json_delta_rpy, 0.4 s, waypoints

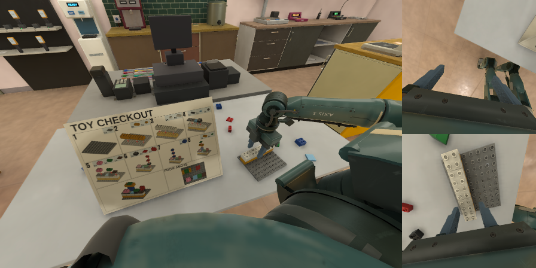R 305 -395 69, 0 -1 -100, -100 6 0, 44. L 261 400 247, 0 0 -100, 0 -100 0, 110. Base. Head -29 45. Camera 101 -39 503, 62 -34 -70, -48 -88 0

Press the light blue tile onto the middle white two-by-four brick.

{"right": {"position": {"x": -67.7, "y": -148.7, "z": 12.6}, "rotation": {"roll": 0.0, "pitch": 0.3, "yaw": -16.4}}, "left": {"position": {"x": -0.4, "y": -0.2, "z": 0.3}}, "base": {"forward": 0.0, "left": 0.1, "turn_left": 0.0}, "head": {"pan": 0.1, "tilt": 0.0}}
